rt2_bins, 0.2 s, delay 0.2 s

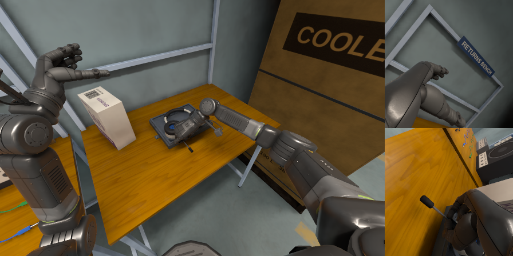R 536 -72 42, 29 15 -95, -34 94 4, 0, tips 17 37 107, 19 53 108, 7 44 63, -10 43 57, -22 42 51. L 514 150 436, 66 -75 -1, -72 -62 -31, 96, tips 15 12 123, 21 -106 124, 4 -106 125, -13 -107 122, -28 -104 102. Base. Camera 79 -18 576, 70 -16 -70, -22 -98 0

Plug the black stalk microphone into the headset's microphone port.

0 128 127 138 128 128 128 233 128 122 129 127 135 128 128 127 131 128 128 131 128 127 130 128 128 128 128 128 128 0 128 128 128 128 128 128 128 128 128 128 128 128 128 128 128 128 128 128
